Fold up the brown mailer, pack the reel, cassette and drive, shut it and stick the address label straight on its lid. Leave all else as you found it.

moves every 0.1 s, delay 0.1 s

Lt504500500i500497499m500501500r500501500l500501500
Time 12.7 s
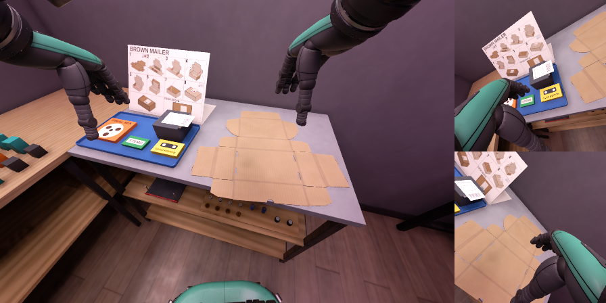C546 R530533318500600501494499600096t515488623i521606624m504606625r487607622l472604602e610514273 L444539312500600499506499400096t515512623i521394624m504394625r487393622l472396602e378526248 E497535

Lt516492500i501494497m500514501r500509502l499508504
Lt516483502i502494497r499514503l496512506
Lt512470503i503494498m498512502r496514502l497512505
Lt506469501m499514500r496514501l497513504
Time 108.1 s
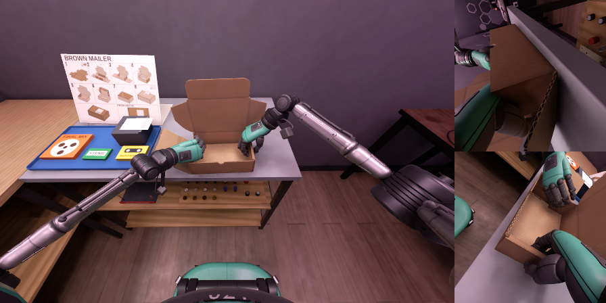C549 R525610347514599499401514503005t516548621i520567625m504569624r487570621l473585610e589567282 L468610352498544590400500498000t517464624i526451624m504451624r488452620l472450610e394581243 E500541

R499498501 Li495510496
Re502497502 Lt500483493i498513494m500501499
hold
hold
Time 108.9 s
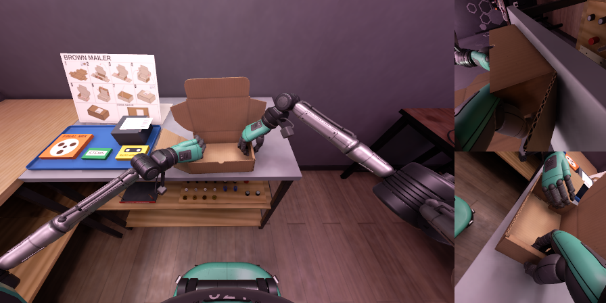C549 R524609347514599499401514503005t516548622i520567625m504569624r487570621l473585610e590566283 L468610352498545590400500498000t515463624i524449625m504450624r488451621l472450610e394580243 E500541

Rt502519490m500494498 Lt500501500i500499500m500499500r500499500l500499500
Rt502520490 Lt500501500i501498500m500498500r500498500l500498500
Lt500501500i501498500m500497500r500497500l500497500
Lt500502500i501498500m500497500r500497500l500497500
Lt500507500i500491500m500490500r500492500l500492500
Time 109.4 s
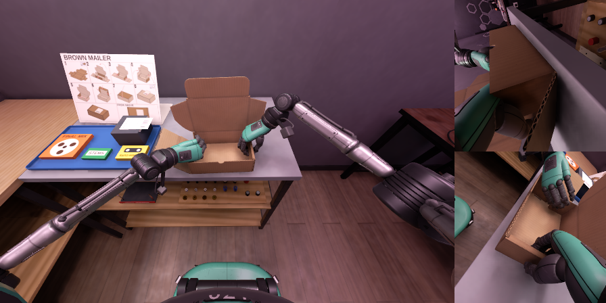C549 R524609347514599499401514503005t516548622i520567625m504569624r487570621l473585610e590566283 L469610352498545589400500498003t515465624i524447625m504448624r488450620l472448610e394580243 E500541

Rm500493498 Lt500514500i499486500m500488500r500488500l500482500
Lt500518500i500482500m500484501r500484501l501482500
Lt500517500i499481500m500483501r500482501l501479500
Lt500515500i498483500m500481501r500481501l500484500
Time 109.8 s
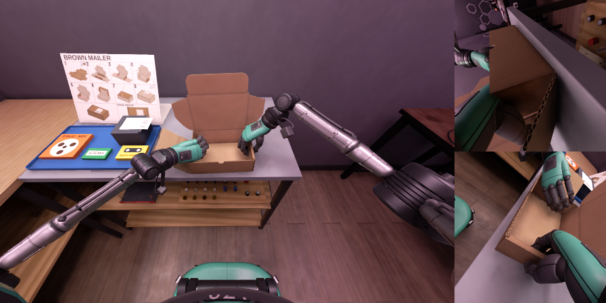C549 R524609347514599499401514503005t515548622i520567625m504569624r487570621l473585610e590566283 L469610352498545589400500498029t515479624i524433625m504435624r488437621l472432610e394580243 E500541

Lt500509500r500485500l501489499
Lt500503500r500490500l500493499
R499500500500500500500 Lt500499500
Lm500499500
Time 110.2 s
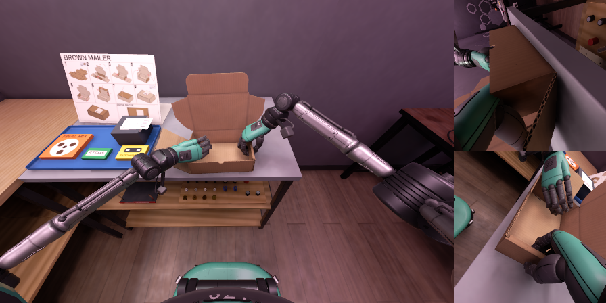C549 R524609347514599499401514503005t515548622i520567625m504569624r487570621l473585610e590566283 L469610352498545589400500498060t515492624i522417625m504417625r488417621l473415609e394580243 E500541

hold
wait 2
L499500499499500500500
L496492494492500501500i499499500
L492484489486500501500
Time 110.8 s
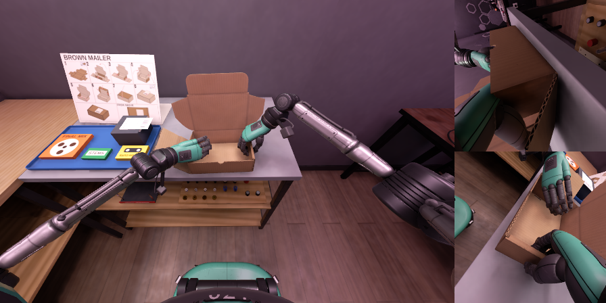C549 R524609347514599499401514503005t515548622i520567625m504569624r487570621l473585610e590566283 L468610351498548588400499498059t515491624i522416625m504416625r488415622l472413609e394580244 E500541

L490477486483499500500
Rt502519491i500487497m501492497r500496499 L491475485482499499500
L491473486481499497500
L491472487481499496500
